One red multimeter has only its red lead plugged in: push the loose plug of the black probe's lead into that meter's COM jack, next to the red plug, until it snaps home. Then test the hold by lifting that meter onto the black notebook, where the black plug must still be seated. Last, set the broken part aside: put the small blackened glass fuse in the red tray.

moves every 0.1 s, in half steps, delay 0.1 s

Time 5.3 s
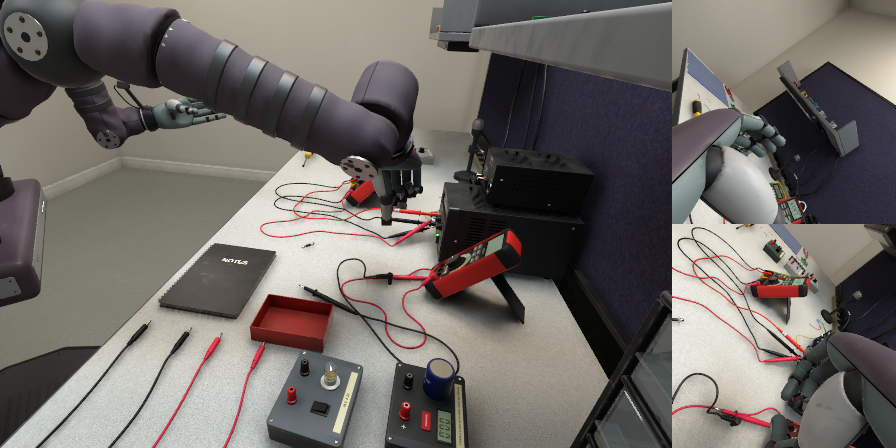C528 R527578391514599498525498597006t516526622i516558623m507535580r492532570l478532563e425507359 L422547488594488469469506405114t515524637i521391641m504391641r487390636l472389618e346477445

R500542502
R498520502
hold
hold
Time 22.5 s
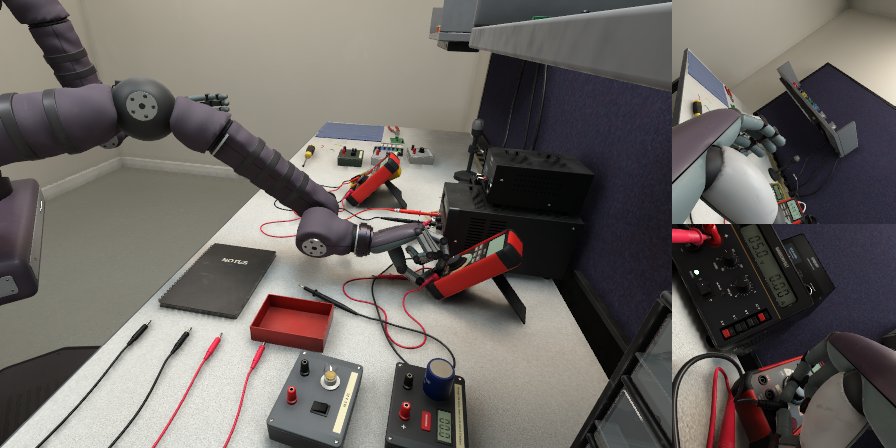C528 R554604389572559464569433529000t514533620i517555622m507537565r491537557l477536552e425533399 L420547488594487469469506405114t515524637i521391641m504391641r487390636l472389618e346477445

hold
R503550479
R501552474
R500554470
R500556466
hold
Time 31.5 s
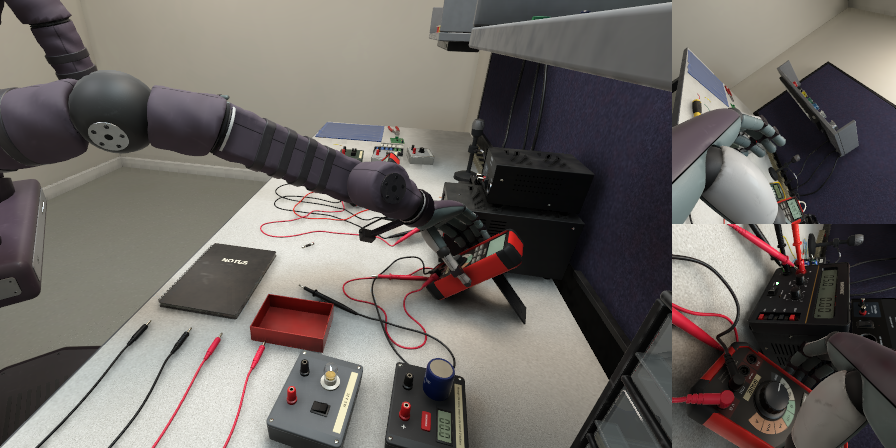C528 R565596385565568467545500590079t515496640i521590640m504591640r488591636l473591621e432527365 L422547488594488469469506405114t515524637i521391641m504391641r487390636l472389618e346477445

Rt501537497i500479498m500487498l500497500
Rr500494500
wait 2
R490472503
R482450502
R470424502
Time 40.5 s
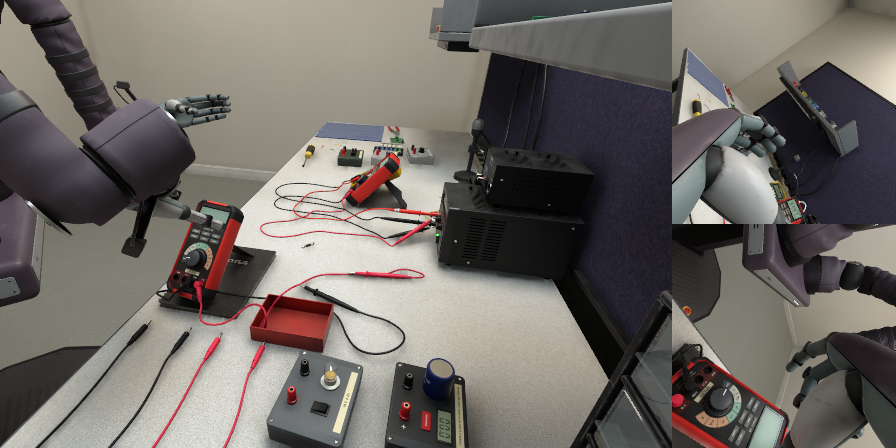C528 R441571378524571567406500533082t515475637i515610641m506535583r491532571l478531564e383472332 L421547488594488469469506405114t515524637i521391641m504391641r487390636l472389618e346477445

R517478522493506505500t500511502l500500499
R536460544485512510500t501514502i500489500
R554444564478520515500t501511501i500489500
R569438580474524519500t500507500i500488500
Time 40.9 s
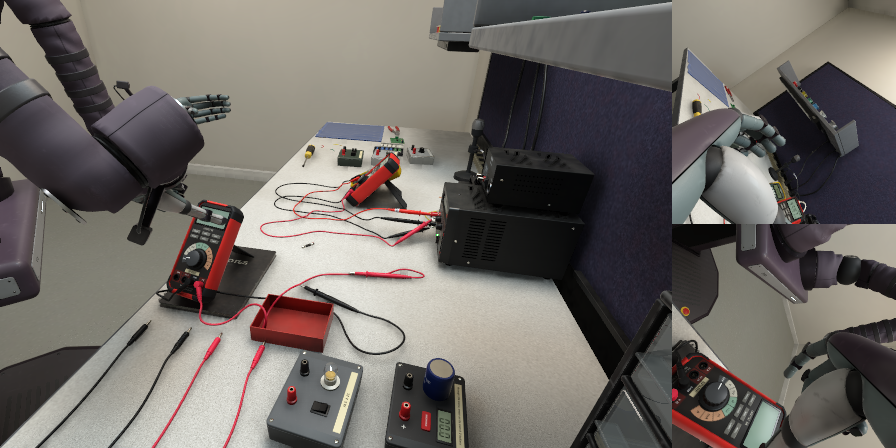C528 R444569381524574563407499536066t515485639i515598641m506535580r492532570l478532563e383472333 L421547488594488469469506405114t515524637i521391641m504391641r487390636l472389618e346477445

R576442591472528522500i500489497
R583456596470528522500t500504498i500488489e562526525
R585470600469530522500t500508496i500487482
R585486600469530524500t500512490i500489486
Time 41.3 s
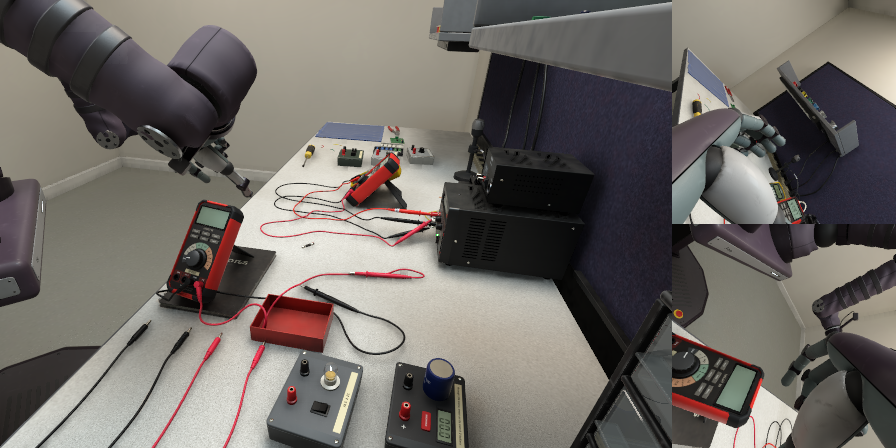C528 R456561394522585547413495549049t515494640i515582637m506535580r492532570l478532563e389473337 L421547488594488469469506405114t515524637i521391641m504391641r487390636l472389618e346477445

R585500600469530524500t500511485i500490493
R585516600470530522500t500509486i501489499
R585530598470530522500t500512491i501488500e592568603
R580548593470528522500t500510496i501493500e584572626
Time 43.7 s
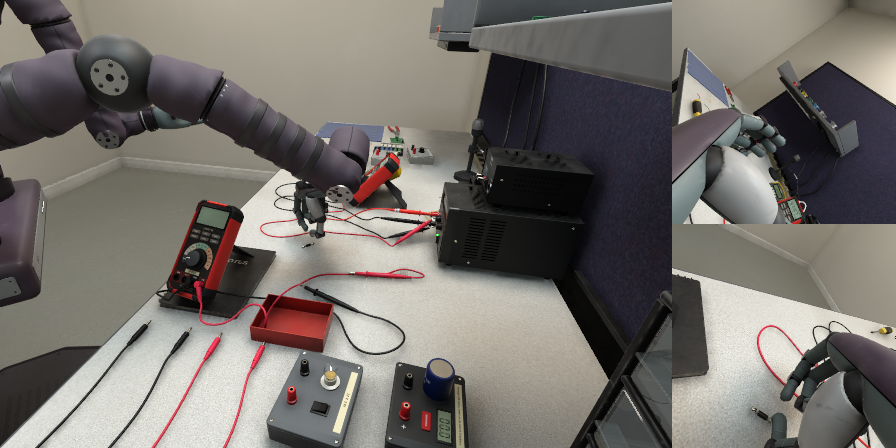C528 R489608429500600500441500581004t516527621i516557623m506535580r492532570l478532563e427518380 L421547488594488469469506405114t515524637i521391641m504391641r487390636l472389618e346477445

R496530499
R496524499
R498522498
R498518500
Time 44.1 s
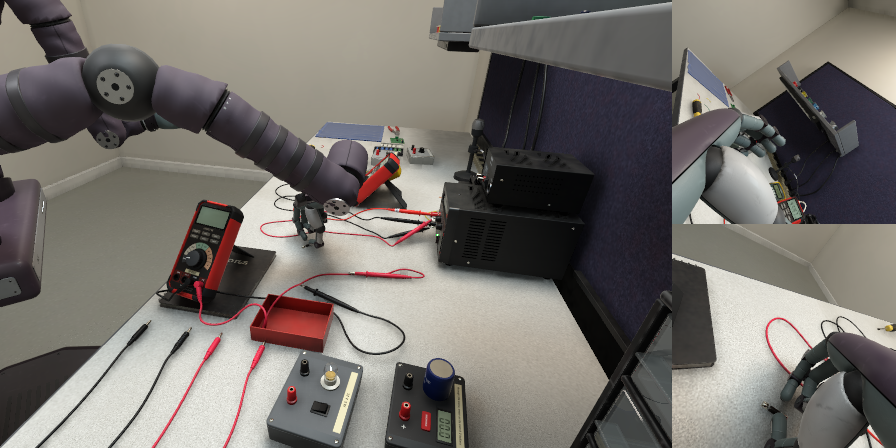C528 R488614429500600500441500581004t516527621i516557623m506535580r492532570l478532563e428521380 L421547488594488469469506405114t515524637i521391641m504391641r487390636l472389618e346477445

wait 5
R498500500
hold
hold
Rt500505500i500496500
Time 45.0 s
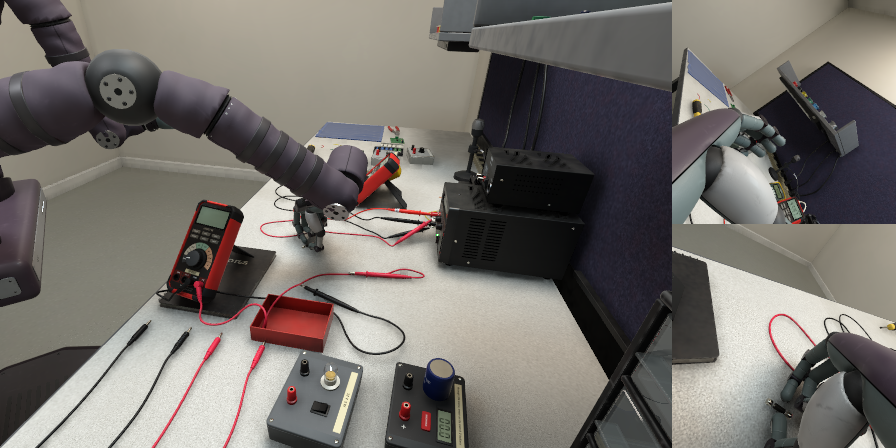C528 R488616429500600500441500581004t516527621i517557622m506535580r492532570l478532563e428522381 L421547488594488469469506405114t515524637i521391641m504391641r487390636l472389618e346477445

hold
Rt501504500i501496500
Ri501496500
Ri500496500
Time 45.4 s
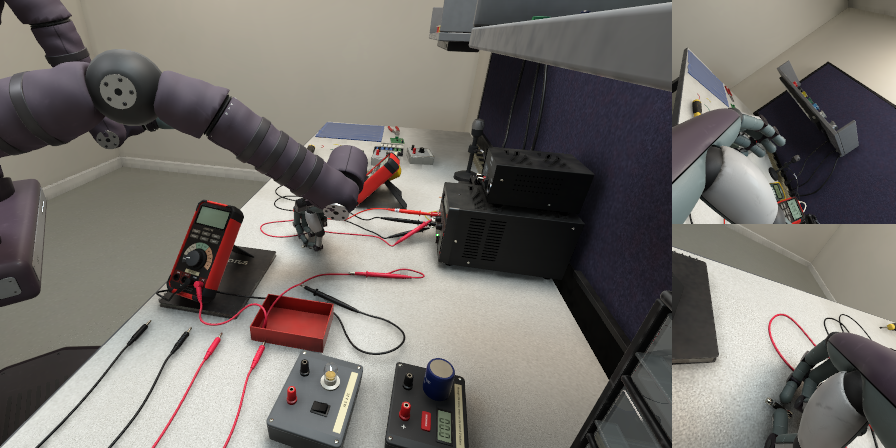C528 R488616429500600500441500581000t517532621i517554622m506535580r492532570l478532563e428522381 L421547488594488469469506405114t515524637i521391641m504391641r487390636l472389618e346477445

Rt500496500i500496500
Ri500496501
Ri500496501
Rt500499500i500498500
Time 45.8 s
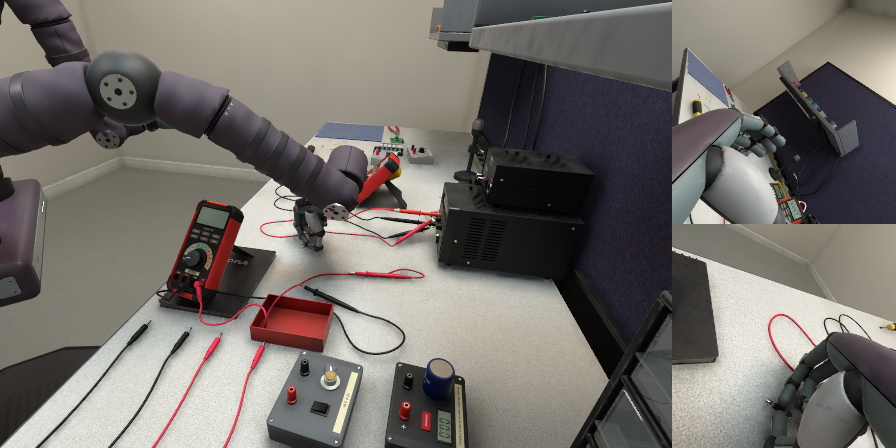C528 R488616429500600500441500581000t517528621i517549623m506535580r492532570l478532563e428522381 L421547488594488469469506405114t515524637i521391641m504391641r487390636l472389618e346477445

Rt500503500i500499499m500500499r500500499l500500499
R498500498t500505499i500497498m500500496r500500496l500500497
hold
Rt500504499m500500496r500500496l500500497
R498498500m500500496r500500496l500501497
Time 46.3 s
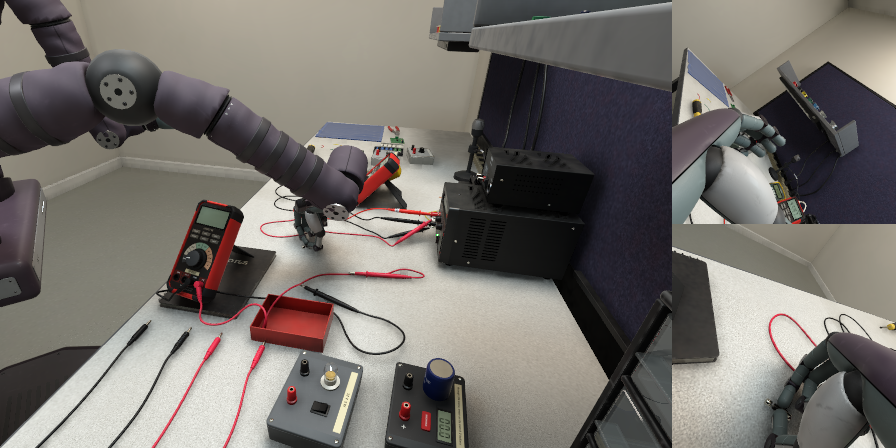C528 R488616429500600500441500581000t517531621i518548622m507535577r492532567l478532561e428522381 L421547488594488469469506405114t515524637i521391641m504391641r487390636l472389618e346477445

Rm500500496l500501497
Ri500496499m500500496r500501497l500501497
Rm500500496r500501497l500501497
hold
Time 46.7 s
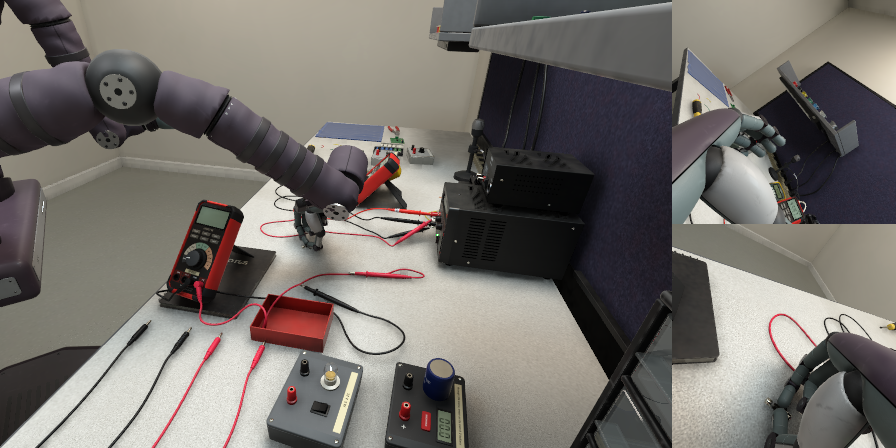C528 R488616429500600500441500581000t517531621i517548622m507535572r492532563l478533557e428522381 L421547488594488469469506405114t515524637i521391641m504391641r487390636l472389618e346477445

Ri501496498m500501498r499501498l500501498
hold
R498494500m500502499r500502499
R498480496
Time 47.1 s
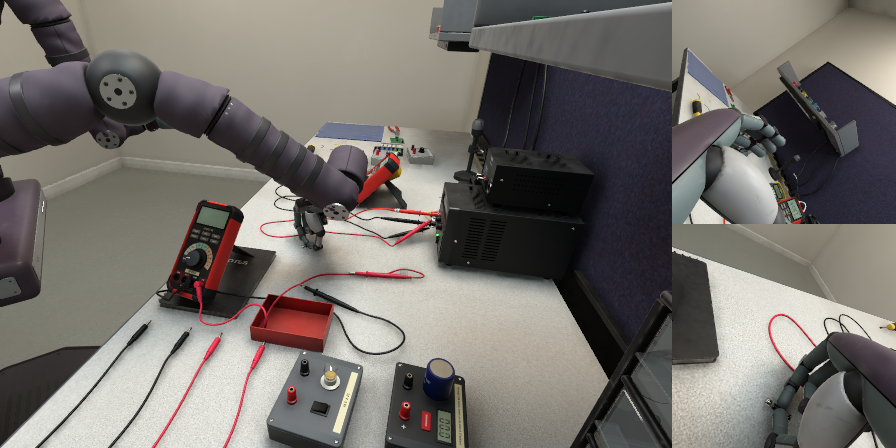C528 R488616429500600500441500581000t517531621i518547623m507536569r491534560l478534554e428522381 L421547488594488469469506405114t515524637i521391641m504391641r487390636l472389618e346477445

R497460492
R498442486
R499432478500498500500
R502432466500496500500
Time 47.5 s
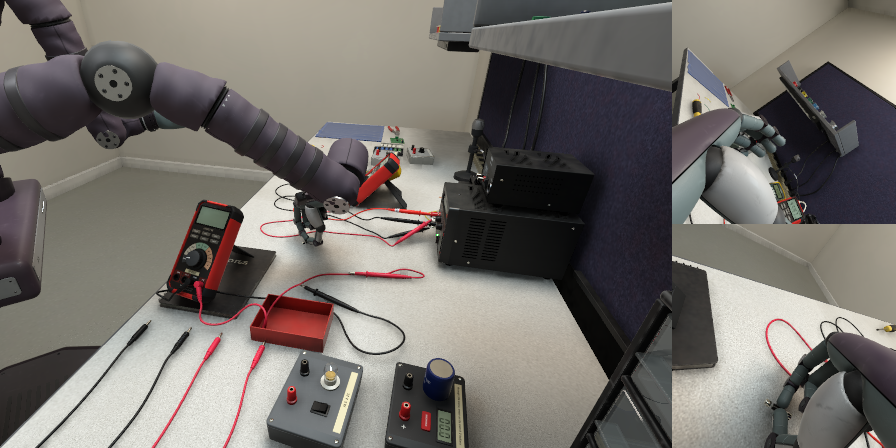C528 R488611428500600500441500581000t517531621i518547623m507537568r491535560l478534554e427519380 L421547488594488469469506405114t515524637i521391641m504391641r487390636l472389618e346477445

R506434451502496498500
R513442426502492498500
R518452401504490498500
R522462384503488496500
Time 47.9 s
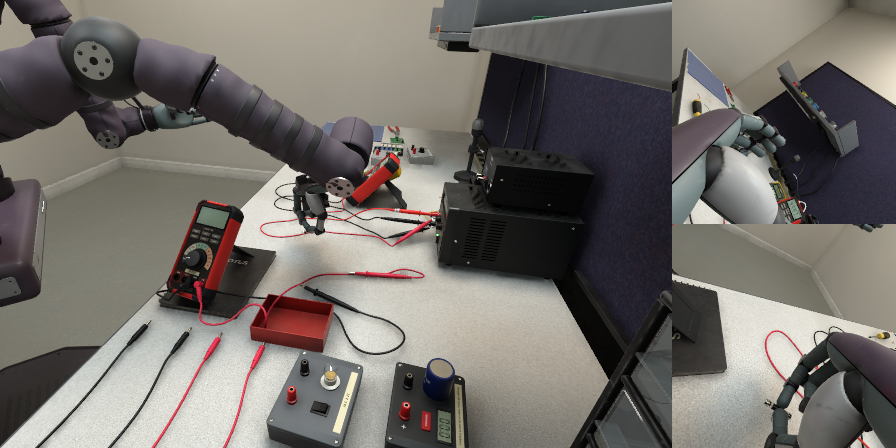C528 R490600421501600501439500579000t517531621i518547623m507537568r491535560l478534554e426512376 L421547488594488469469506405114t515524637i521391641m504391641r487390636l472389618e346477445

R519470375505486495500
R514476369503484496500
R504480369503484496500
R492484370505484495500
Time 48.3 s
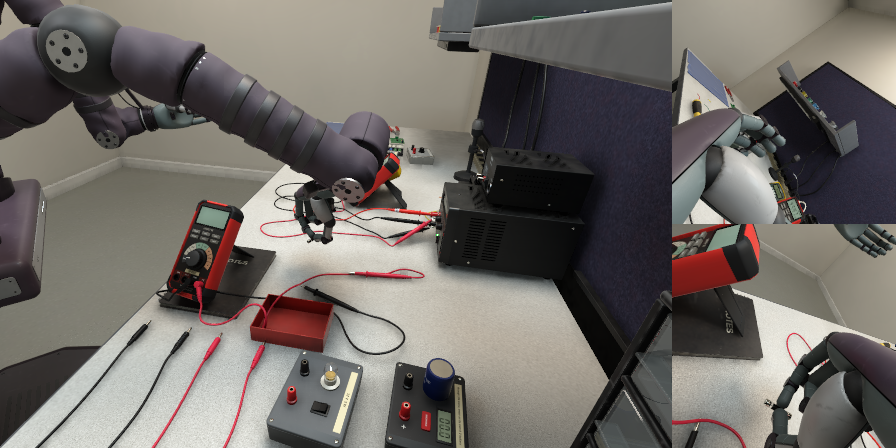C528 R493595401503600504433499574000t517531621i518547623m507537568r491535560l478534554e426510367 L421547488594488469469506405114t515524637i521391641m504391641r487390636l472389618e346477445

R478488370505484495500
R468492371505484495500
R462498376503484496500
R465516398503488496500e488482467
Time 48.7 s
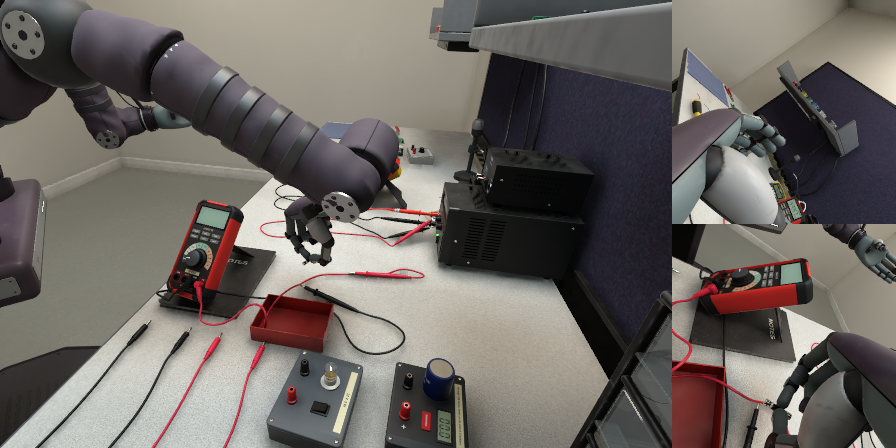C528 R491593379506600507426499568000t517531621i518547623m507537568r491535560l478534554e424506358 L421547488594488469469506405114t515524637i521391641m504391641r487390636l472389618e346477445

R472534423501490496500e497496488
R482542454e504508501
R489538477e509514505
R493524491500498500500
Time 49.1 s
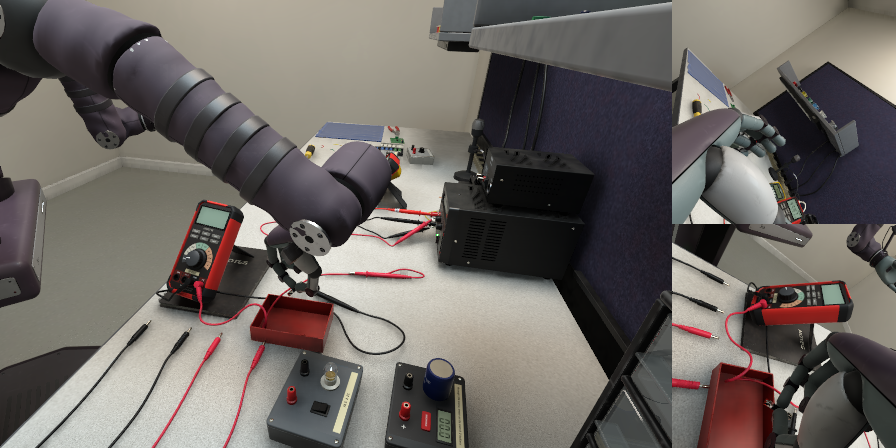C528 R487598365508599510422500563000t517531621i518547623m507537568r491535560l478534554e423504354 L421547488594488469469506405114t515524637i521391641m504391641r487390636l472389618e346477445

hold
hold
hold
R498498502
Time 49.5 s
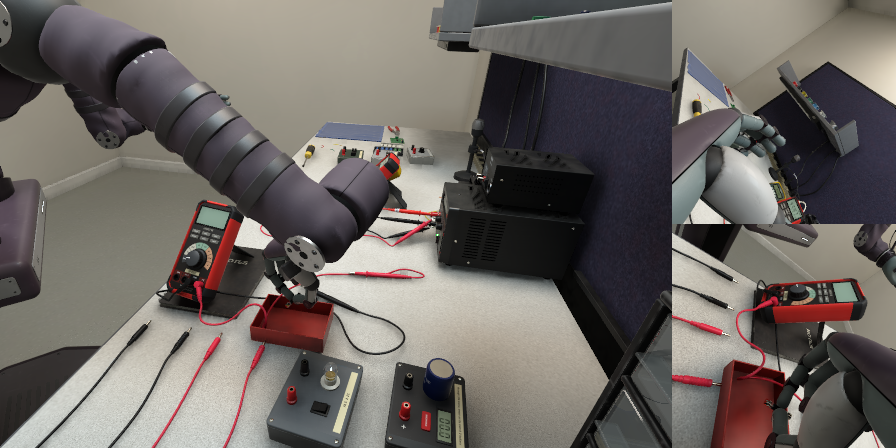C528 R486601364508599510422500562000t517531621i518547623m507537568r491535560l478534554e423505354 L421547488594488469469506405114t515524637i521391641m504391641r487390636l472389618e346477445

hold
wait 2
R498496502t501503500i501496497
hold
hold
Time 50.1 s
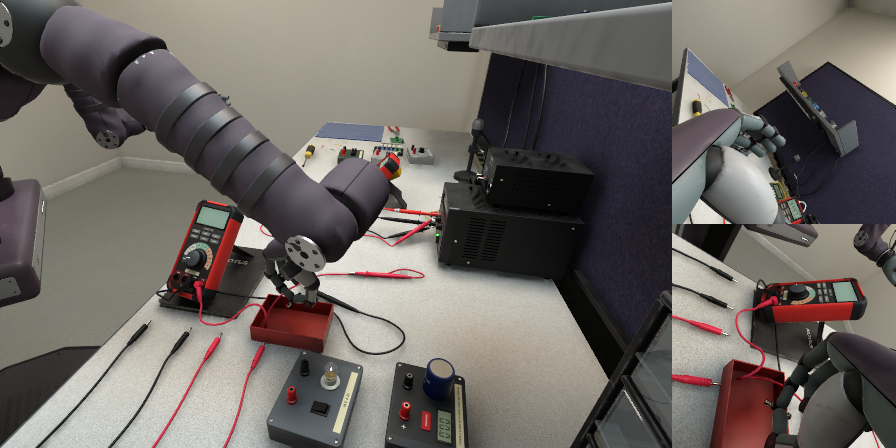C528 R486601364508599510422500562000t517531622i518547623m507537568r491535560l478534554e424505354 L421547488594488469469506405114t515524637i521391641m504391641r487390636l472389618e346477445

R502514498
R505530495
R507546495
R506550497
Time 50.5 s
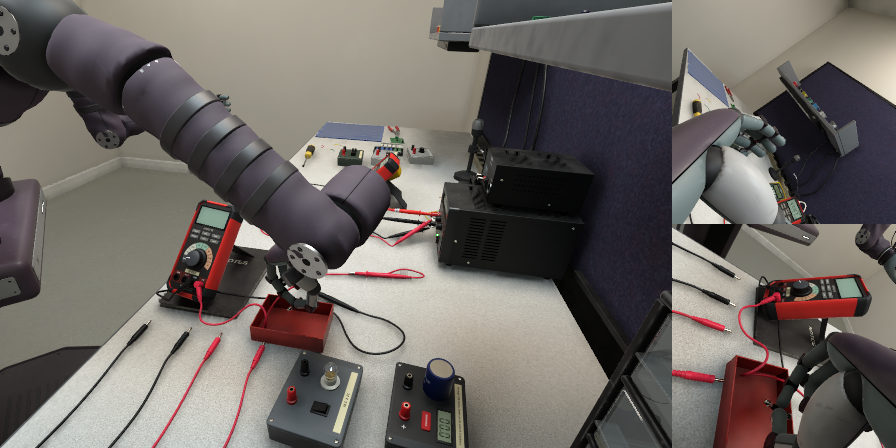C528 R487604364507599510422500562000t517531622i518547623m507537568r491535560l478534554e424507354 L421547488594488469469506405114t515524637i521391641m504391641r487390636l472389618e346477445

R502548500
R498542498
R498532500
R498522500
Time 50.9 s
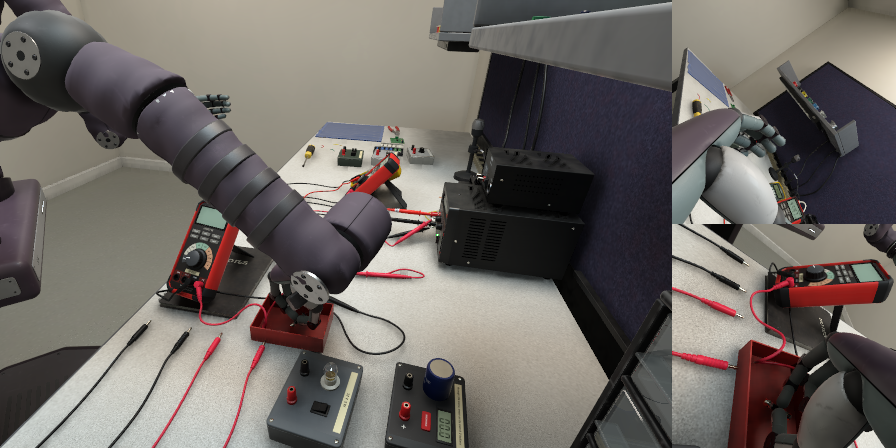C528 R488612363507599510422500562000t517531622i518547623m507537568r491535560l478534554e427512354 L421547488594488469469506405114t515524637i521391641m504391641r487390636l472389618e346477445

hold
hold
R498500500
hold
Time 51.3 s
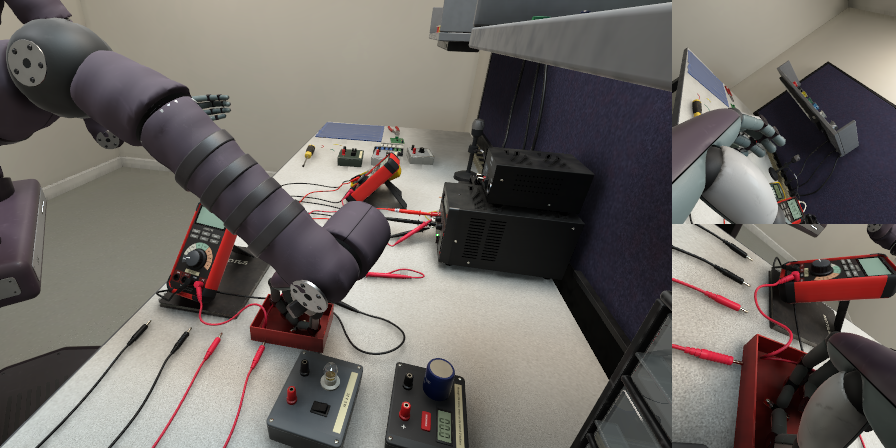C528 R488614363508599510422500562000t518531622i518547622m507537568r491535560l478534554e428514354 L421547488594488469469506405114t515524637i521391641m504391641r487390636l472389618e346477445

hold
hold
hold
Rt500503499i500497498
Rt500501500i500499500
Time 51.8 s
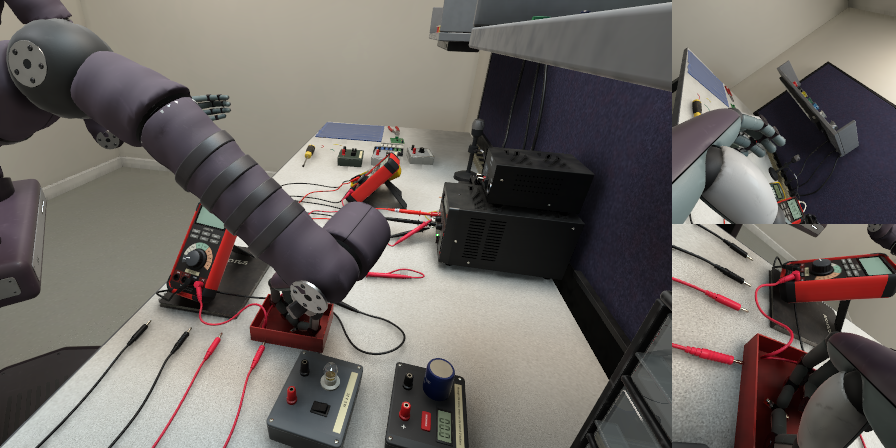C528 R488615363508599510422500562000t518531622i518547622m507537568r491535560l478534554e428514354 L421547488594488469469506405114t515524637i521391641m504391641r487390636l472389618e346477445

Rt500499500i500501500
Rt500497500i500503500
Rt500494500i500506500
Rt499491501i499513500m500499505r500498505l500499504
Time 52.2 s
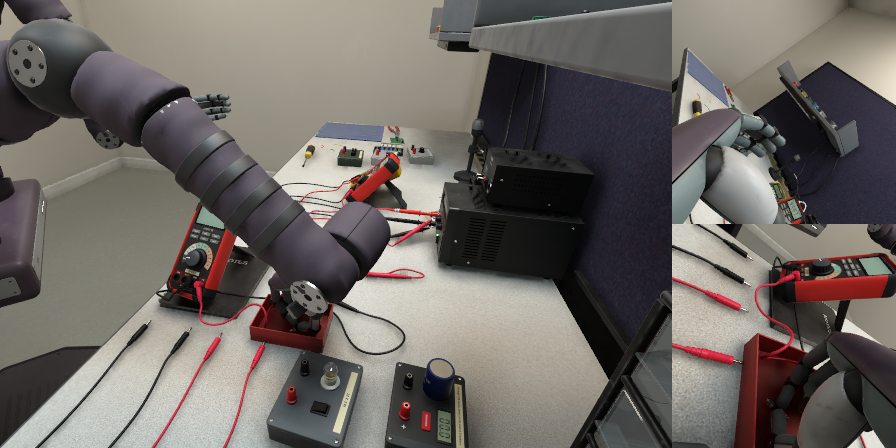C528 R488615363508599510422500562000t518530622i518548622m507537568r491535560l478534554e428514354 L421547488594488469469506405114t515524637i521391641m504391641r487390636l472389618e346477445

Rt498494499i498511500m500499507r500498507l500498506
Rm500500507r500499507l500499506
Rt499500499m500499506r500499505l500499504
Rm500499505r500499503l500499503
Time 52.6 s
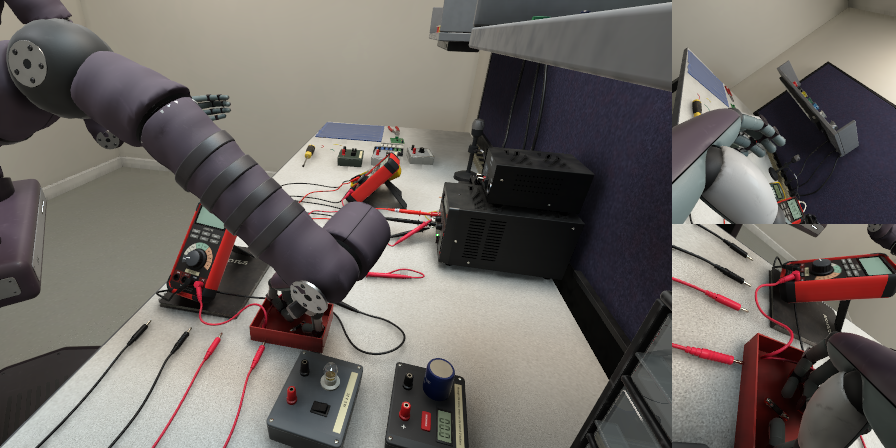C528 R488615363508599510422500562011t516522622i516561622m507536574r491533566l478532560e428514354 L421547488594488469469506405114t515524637i521391641m504391641r487390636l472389618e346477445

Rr500499502
R496494500
R496490500r500500501
R498482500m500500501
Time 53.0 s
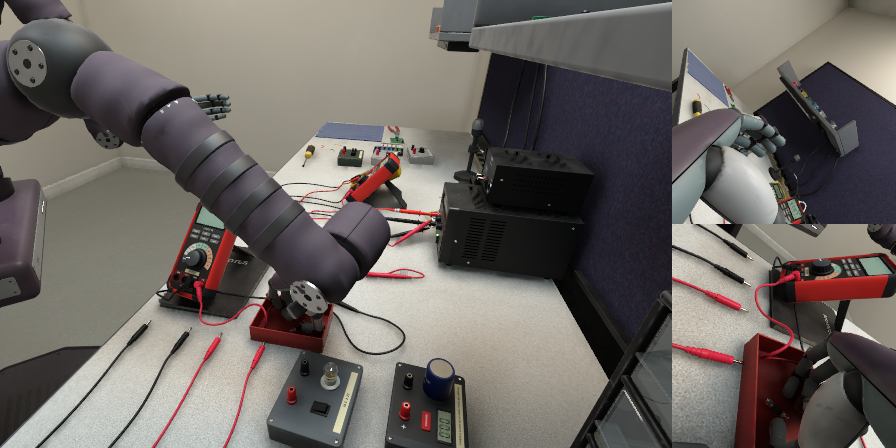C528 R488614363508599510422500562011t516522622i516561622m507535579r491532569l478531562e428514354 L421547488594488469469506405114t515524637i521391641m504391641r487390636l472389618e346477445

R498472500
R498454500
R496434500
R496418500
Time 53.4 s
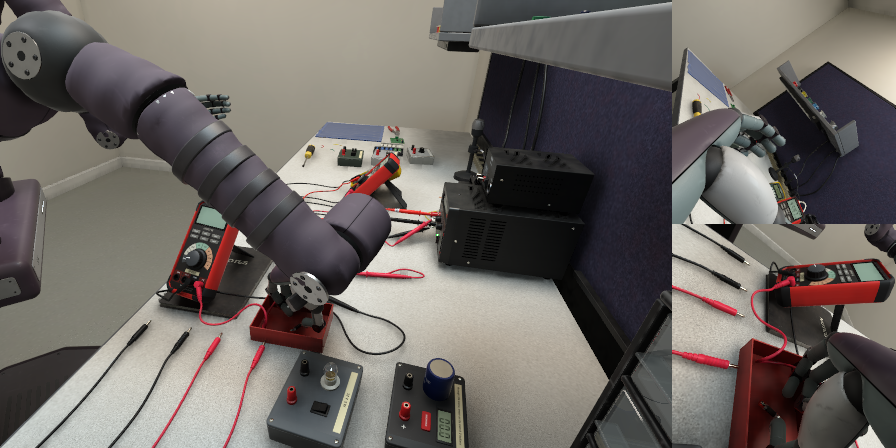C528 R488611363508599510422500562011t516522622i516561622m507535580r491532570l478531563e427512354 L421547488594488469469506405114t515524637i521391641m504391641r487390636l472389618e346477445

R494410501
R490402499
R484396500
R482396500
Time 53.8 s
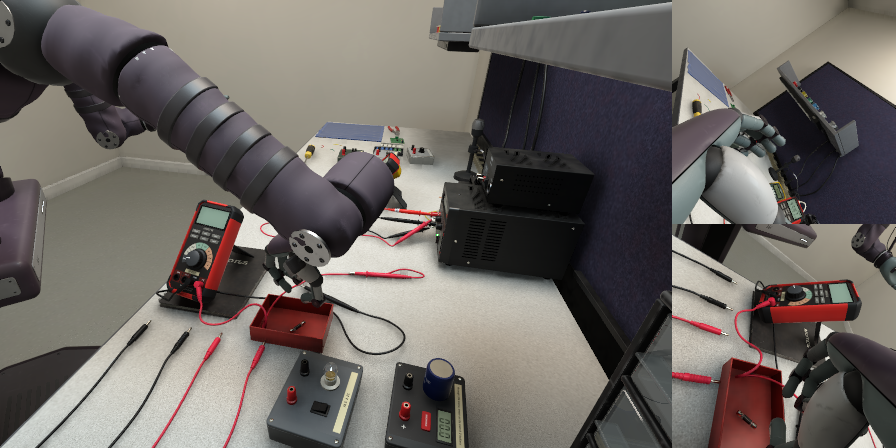C528 R488597363508599510422500562011t516522622i516561622m507535580r491532570l478531563e423504354 L421547488594488469469506405114t515524637i521391641m504391641r487390636l472389618e346477445

R482400502
R484420500
R486444500
R490468499
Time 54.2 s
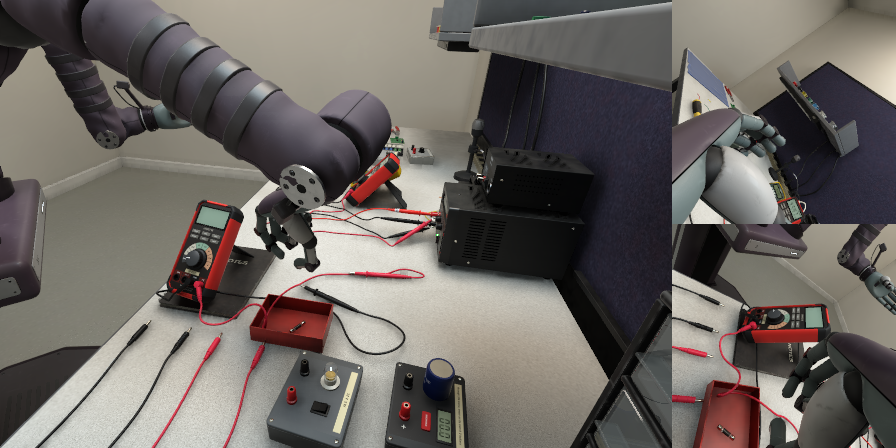C528 R485581363508599510422500562011t516522622i516561622m507535580r491532570l478531563e418496354 L421547488594488469469506405114t515524637i521391641m504391641r487390636l472389618e346477445

hold
hold
hold
hold
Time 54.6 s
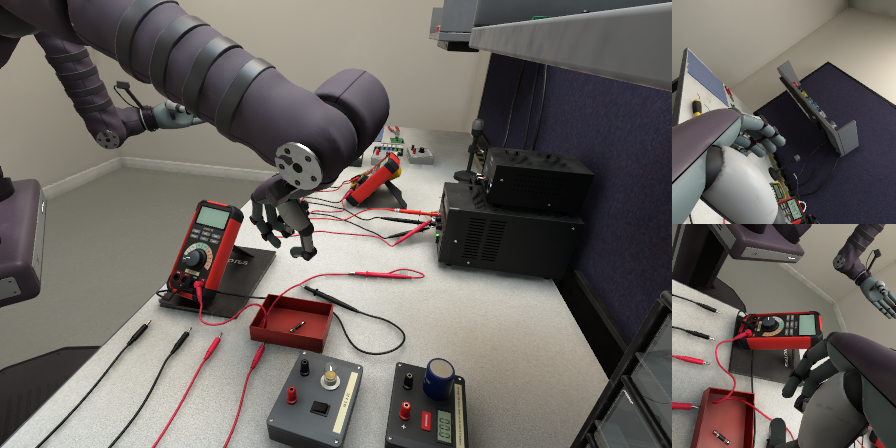C528 R484577363508599510422500562011t516522622i516561622m507535580r491532570l478531563e416494354 L421547488594488469469506405114t515524637i521391641m504391641r487390636l472389618e346477445

hold
hold
hold
hold
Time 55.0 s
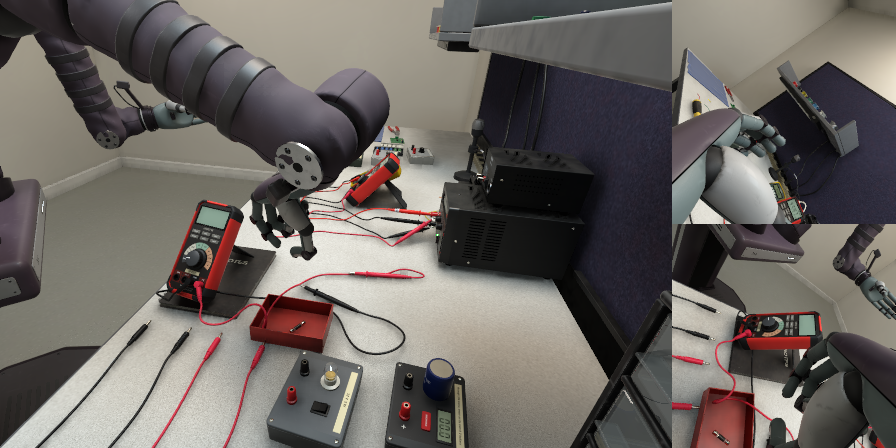C528 R484577363508599510422500562011t516522622i516561622m507535580r491532570l478531563e416494354 L421547488594488469469506405114t515524637i521391641m504391641r487390636l472389618e346477445

hold
hold
hold
hold
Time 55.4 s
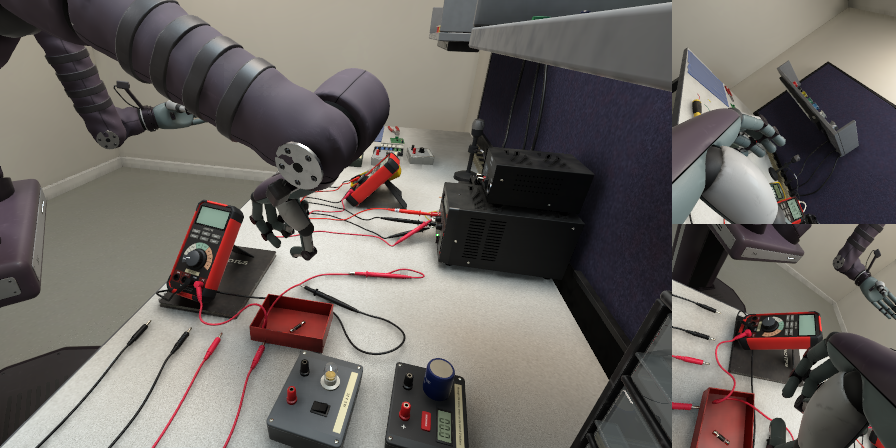C528 R484577363508599510422500562011t516522622i516561622m507535580r491532570l478531563e416494354 L421547488594488469469506405114t515524637i521391641m504391641r487390636l472389618e346477445

done
